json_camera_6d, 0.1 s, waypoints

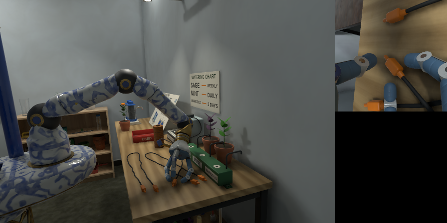R 28 244 698, -21 74 -64, 23 67 71, 42, tips 0 -29 146, 24 13 146, -27 14 146. Base. Camera 384, -5 -98 -17
{"arm": {"position": [0.028, 0.244, 0.698], "rotation": [-0.950, 0.004, 0.312, 0.234, 0.670, 0.705], "gripper": 0.042, "thumb": [0.000, -0.029, 0.146], "index": [0.024, 0.013, 0.146], "middle": [-0.027, 0.014, 0.146]}, "base": [0.000, 0.000, 0.000]}

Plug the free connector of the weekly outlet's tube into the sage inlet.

{"arm": {"position": [0.028, 0.241, 0.699], "rotation": [-0.951, 0.001, 0.310, 0.231, 0.670, 0.706], "gripper": 0.046, "thumb": [0.000, -0.029, 0.146], "index": [0.026, 0.014, 0.147], "middle": [-0.030, 0.020, 0.147]}, "base": [0.001, 0.000, 0.000]}
